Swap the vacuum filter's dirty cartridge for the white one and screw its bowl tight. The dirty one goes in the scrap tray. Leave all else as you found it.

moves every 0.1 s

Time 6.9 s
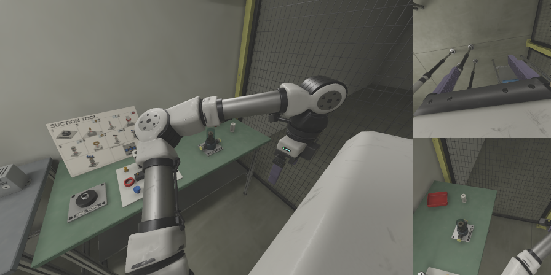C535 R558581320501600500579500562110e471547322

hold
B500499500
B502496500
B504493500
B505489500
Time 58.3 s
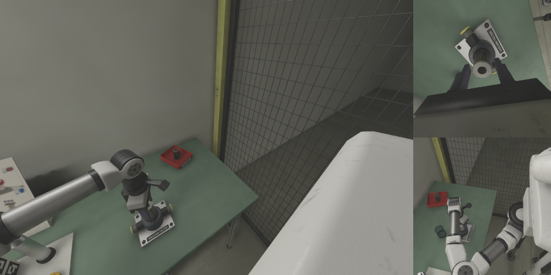C535 R446625315500600500521500402054e401560237

R495459504
R488461509500498500530
R478479516500491500500
R469500523499486500500
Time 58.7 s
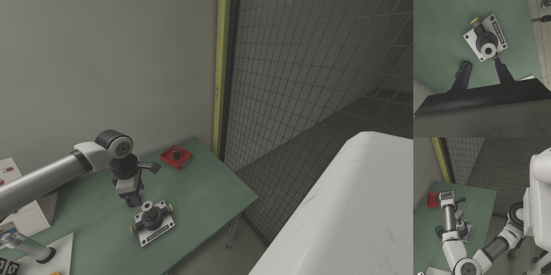C535 R439613320500600500529500404055e403554237

R464515527499485500500e496509514
R462522529500485500500
R461524528501485500500
R464522526501486501500
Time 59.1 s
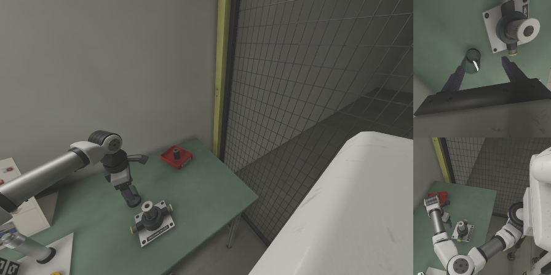C535 R423622332501600500550500413084e402558244

R472518520500489501500
R481512514500493501500
R491506507
R497502502501499500500
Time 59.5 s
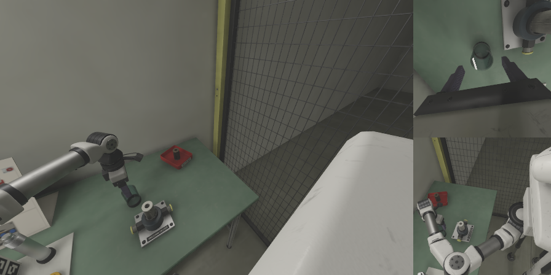C535 R416626337500600500557500418084e401561248

R500500500
hold
hold
R500509500500500500490
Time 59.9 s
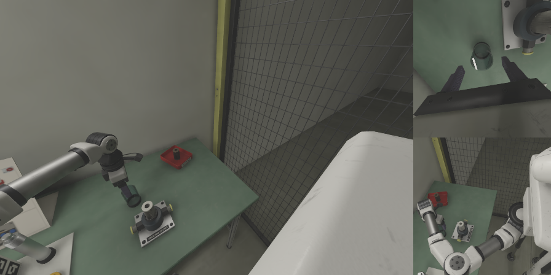C535 R416626337500600500557500418084e401561248

R500520500
R501527500
R501527500
R500524500
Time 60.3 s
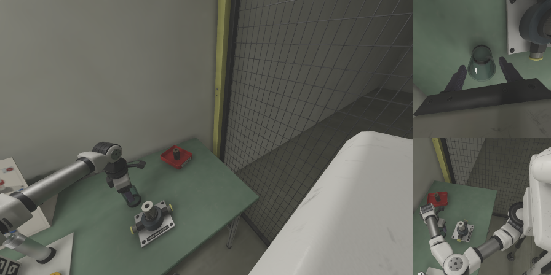C535 R416637337500600500557500418074e400565249

R500520501
R501512500
hold
hold
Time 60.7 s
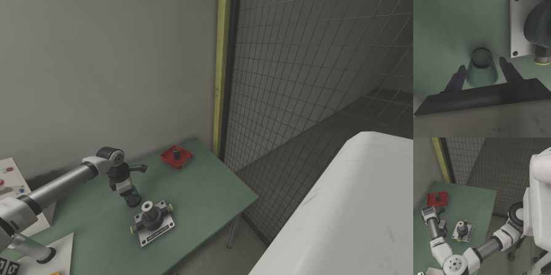C535 R417641337500600500557500418074e400568250

R499500500500500500460
R499500500500500500460
R500500500500500500460
hold
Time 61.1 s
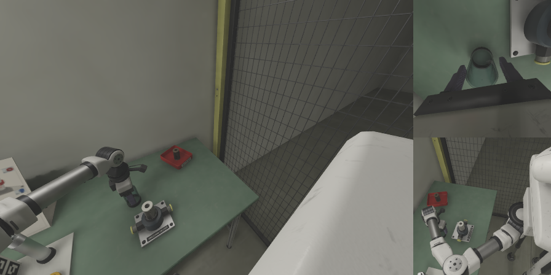C535 R417641337500600500557500418069e400568249

hold
R500500500500500500460
R500500500500500500490
R500500500500500500490
R500500500500500500490
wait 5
R500488500
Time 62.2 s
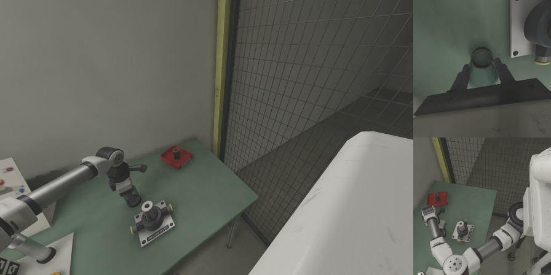C535 R417641337500600500557500418056e400568249

R500474500
R500461500e503484497
R500454500e504481497
R502450498e505478496
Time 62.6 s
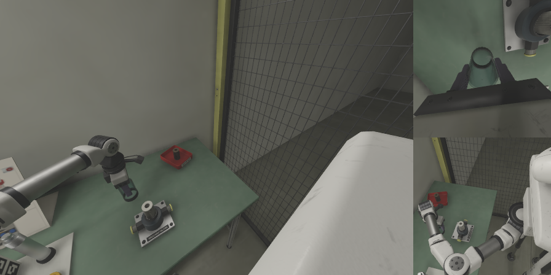C535 R417626337500600500557500418056e401561248

R507452495
R518461487500499500500
R529472479
R537485473499498500500
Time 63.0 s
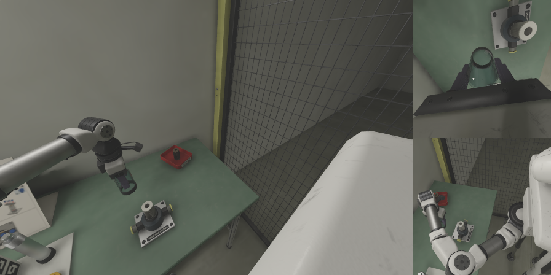C535 R424609331500600501558501418056e404552243

R540494471499498500500
R541498471500498500500
R539499472500498499500e503495486
R532499477e501498490
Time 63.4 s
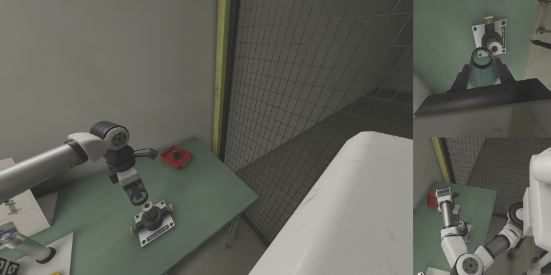C535 R441607319499600501560501420056e406547236

R522500484499499499500
R512500492
hold
hold
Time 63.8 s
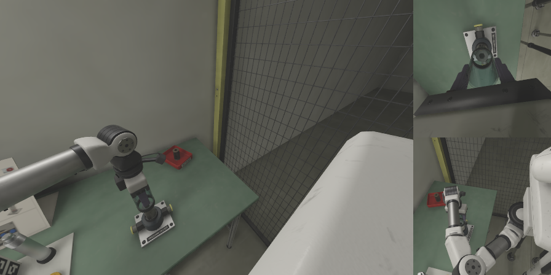C535 R447607315500600500561500421056e406547235

hold
R500510500
R500520500
R500527500
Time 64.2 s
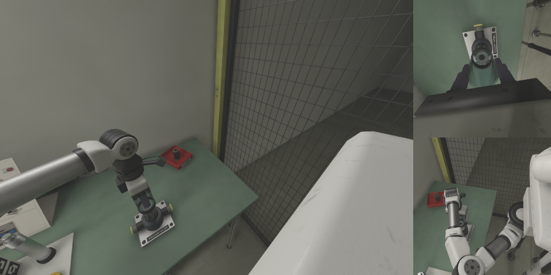C535 R446612315500600500561500421056e405548236

R500528500
R501525499
R500519499
R500511500
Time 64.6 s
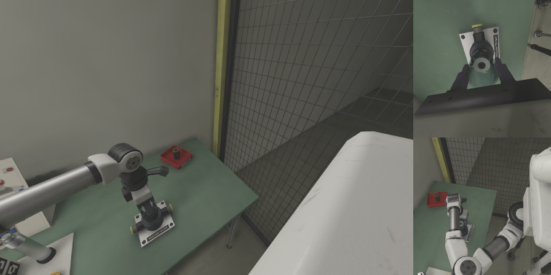C535 R447622315500600500561500421056e404552237

hold
hold
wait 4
R500501500
R500502500
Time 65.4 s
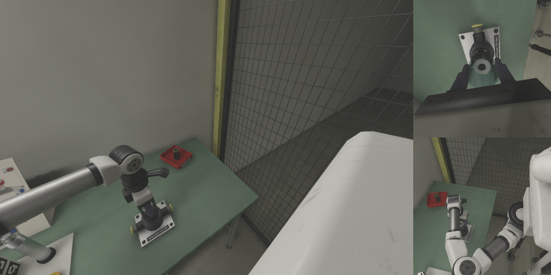C535 R447623315500600500561500421056e404552237

R500504500
R500505501
R500506501
R500505500e498506500
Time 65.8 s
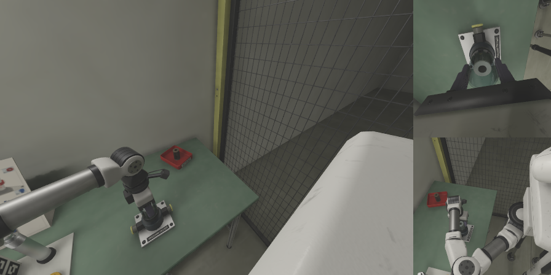C535 R447625315500600500561500421056e403553238

R500503500
hold
hold
R500502500500523500500
